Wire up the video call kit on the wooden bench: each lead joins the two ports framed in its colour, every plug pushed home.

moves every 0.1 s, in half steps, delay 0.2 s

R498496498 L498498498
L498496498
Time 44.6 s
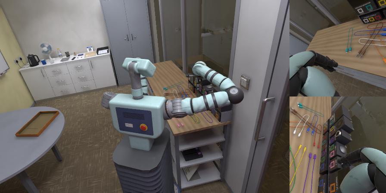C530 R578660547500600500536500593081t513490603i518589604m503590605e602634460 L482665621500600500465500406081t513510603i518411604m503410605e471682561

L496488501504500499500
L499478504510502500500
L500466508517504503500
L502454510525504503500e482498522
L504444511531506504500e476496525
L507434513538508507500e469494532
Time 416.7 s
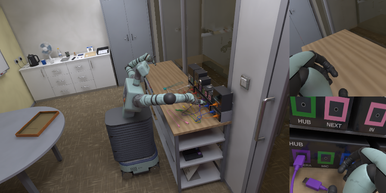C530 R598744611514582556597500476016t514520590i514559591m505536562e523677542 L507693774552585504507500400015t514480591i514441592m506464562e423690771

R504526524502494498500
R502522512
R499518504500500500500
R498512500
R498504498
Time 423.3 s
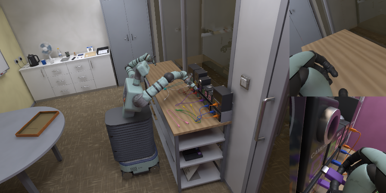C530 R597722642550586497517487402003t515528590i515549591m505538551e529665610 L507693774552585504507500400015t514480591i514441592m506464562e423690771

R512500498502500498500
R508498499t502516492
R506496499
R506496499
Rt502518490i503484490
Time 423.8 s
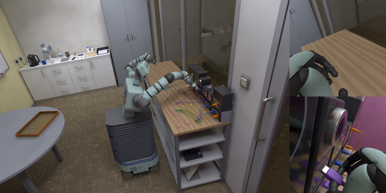C530 R600723642551586497517487402004t515527591i515549591m505538552e530667611 L507693774552585504507500400015t514480591i514441592m506464562e423690771

Rt503521488i504481487m500499501
Rt504524485i505479484
Rt505526482i506477481
Rt505528479i506475478
Rt505530476i507473475
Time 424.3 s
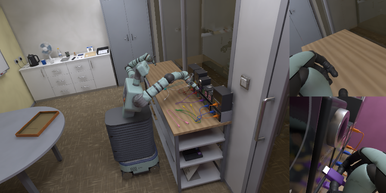C530 R601723642551586498517487402003t515527590i516549590m505538553e530668611 L507693774552585504507500400015t514480591i514441592m506464562e423690771

Rt505529477
hold
Rt506528478
hold
hold
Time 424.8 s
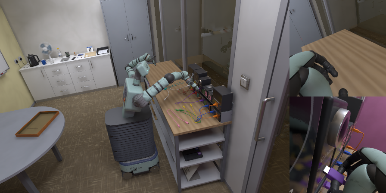C530 R601723642551586498517487402002t514529589i515550591m505537553e530668611 L507693774552585504507500400015t514480591i514441592m506464562e423690771

hold
hold
hold
hold
hold
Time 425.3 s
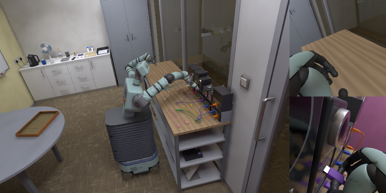C530 R601723642551586497517487402002t515529590i515550591m505537553e530668611 L507693774552585504507500400015t514480591i514441592m506464562e423690771

hold
R502494498t505525481i507474478
R502490498t504522485i506476482
R502490498t503520487i505478484
R504490499t503519489i505479486
R504488499t503518490i505480487
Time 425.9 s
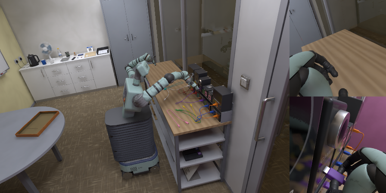C530 R601722642551586497517487402002t516528590i515550591m505537553e530668611 L507693774552585504507500400015t514480591i514441592m506464562e423690771

R504488499i504481487
Ri504481487
R504492501t504517491i504482488
hold
hold
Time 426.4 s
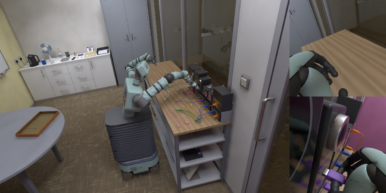C530 R601721642551586497516487402003t514528590i515550591m505537553e529667611 L507693774552585504507500400015t514480591i514441592m506464562e423690771

Rt505516491
hold
R504494501499498496500t505521488i505479484
R509494502502498489500t507526483i507475479
R511492504503498485500t507526482i507475478
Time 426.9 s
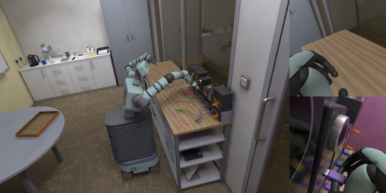C530 R601721642551586497516487402003t513528590i515550591m505537553e529668611 L507693774552585504507500400015t514480591i514441592m506464562e423690771

R515492505t506526481i507474479
R520492506499498496500
R522492506i507473478
R520492506t509524483i507473477
hold
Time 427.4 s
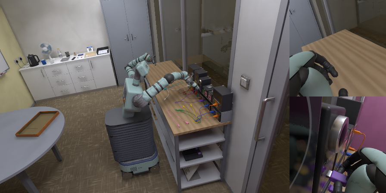C530 R603721643558582499516487402001t509531588i515551593m505538553e530668612 L506693774552585504507500400015t514480591i514441592m506464562e423690771

R507492507
hold
hold
hold
hold
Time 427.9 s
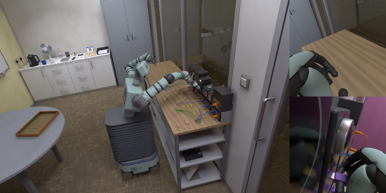C530 R605721643558582499516487402000t507532587i515551593m505538553e530669612 L507693774552585504507500400015t514480591i514441592m506464562e423690771

hold
hold
R506494509
R506494511
R506494511
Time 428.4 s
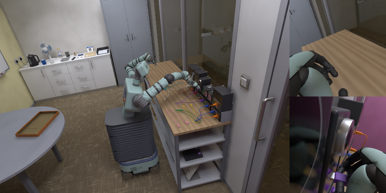C530 R605721643558582499516487402000t507532587i515551593m505538553e530669612 L507693774552585504507500400015t514480591i514441592m506464562e423690771

R508494513
hold
hold
hold
R506494511
R507494515
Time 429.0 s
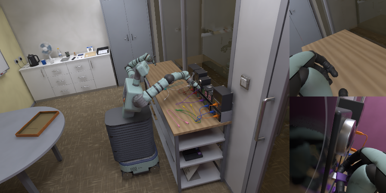C530 R605721643558582499516487402000t507533587i515552593m505538553e530670613 L507693773552585504507500400015t514480591i514441592m506464562e423690771

hold
hold
hold
R511494514500498498500t512523481i509469471
R513494514499498496500t512524481
R515494515499498494500i509469470
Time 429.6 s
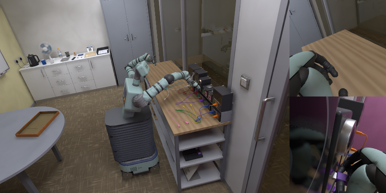C530 R605721643558582499516488402000t507533587i515553593m505538553e530670614 L507693773552585504507500400015t514480591i514441592m506464562e423690771

R519494515
R521492514499496496500
R523492516499496494500
R527492515499496494500
R505502505500500500500
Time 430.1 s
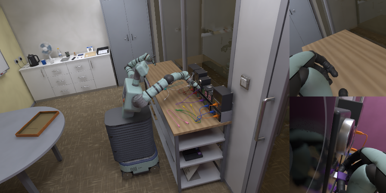C530 R606721644560580499515488402000t507535587i514555592m505538554e530672614 L506692773552585504507500400015t514480591i514441592m506464562e423690771

hold
hold
hold
hold
R503502506
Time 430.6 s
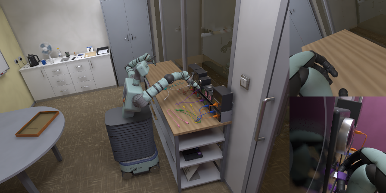C530 R606721644560580498514488402000t507535587i514555592m505538554e530671614 L507693774552585504507500400015t514480591i514441592m506464562e423690771

R500502502t511520484i508469475
R494502499t511517487i507471478m501500499
R485500497t510516489i506472481
R473500497t509515489i506473482
R458500496t507515489i505475483
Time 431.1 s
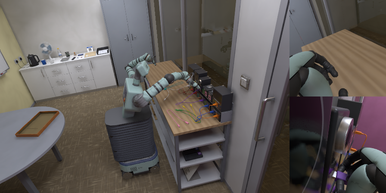C530 R605721644560580499515487402000t509534588i515554592m505538553e530669613 L507693774552585504507500400015t514480591i514441592m506464562e423690771

R449498498t506516489
R458492494t506516491i505478485
R476496492i504479485
hold
Rt505515492i504481487
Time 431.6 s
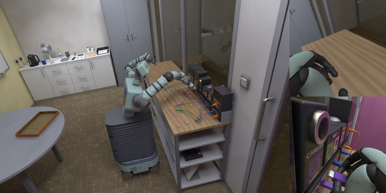C530 R596721643561579499515487402002t512530588i515551593m506538553e528663609 L506693774552585504507500400015t514480591i514441592m506464562e423690771

Rt504511495i503485490m500500499
Rt503507498i501489494
Ri502489494
R495496497
R495496495t502509496
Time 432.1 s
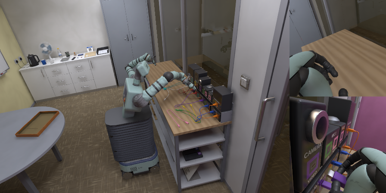C530 R596722643561580499515487402004t513528589i515551593m506538552e528663609 L507693774552585504507500400015t514480591i514441592m506464562e423690771

hold
hold
hold
R475504499502500502500
R451512499507498503500
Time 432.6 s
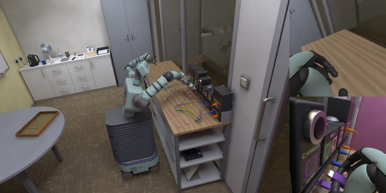C530 R595721642561580499515487402004t513528589i515551593m506538552e528662609 L507693774552585504507500400015t514480591i514441592m506464562e423690771

R435518500511498504500t501510496m500500501
R427522502513498504500t502512494i503487492
R426530508511498504500t502514493i503485491
R431540513509498504500t503515492i504484490
R441550519t503517491i504482488
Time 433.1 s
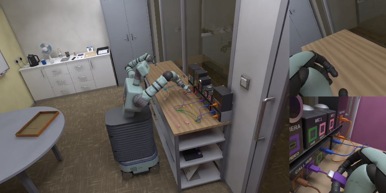C530 R580727643559581506517496402004t512528589i515550593m506538553e527659604 L507693774552585504507500400015t514480591i514441592m506464562e423690771

R450554524503500504500t504518490i504481487
R456558527t504517491i504482488
R462558525t503512494i502486492m500500499
R471552520t503508497i502490495
R480544512
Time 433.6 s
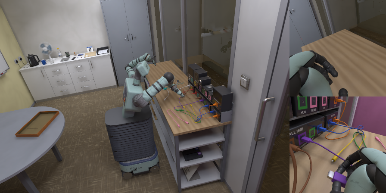C530 R567740649557582510517499402003t511529589i515550592m506538553e528664610 L507693774552585504507500400015t514480591i514441592m506464562e423690771

R489534504i498491495
R496524499m500500501
R498514498
R498510498
hold
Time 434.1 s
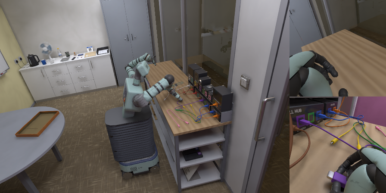C530 R562753653557582509517499402004t512528589i515550593m506538552e530672616 L507693774552585504507500400015t514480591i514441592m506464562e423690771

hold
Rt502508497i502492496
Rt501503499i501497499
Rt500499500i500501500
Rt500499500i499501500
